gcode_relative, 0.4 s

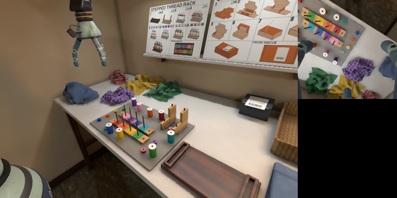R 398 178 1106, 0 0 -100, 2 100 0, 132, tips 0 -74 147, 64 37 147, -64 37 147. Base. Camera 108 -431 1228, 62 64 -46, 69 -72 -8

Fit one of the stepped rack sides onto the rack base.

G91 G1 X39.3 Y-68.7 Z1.9 A-0.3 B0.1 C-25.5 S105.0
M100 (thumb) 0.0 6.1 0.2
M100 (index) -10.8 -6.5 0.3
M100 (middle) 10.8 -6.5 0.3
M100 (base) 0.3 0.0 0.0
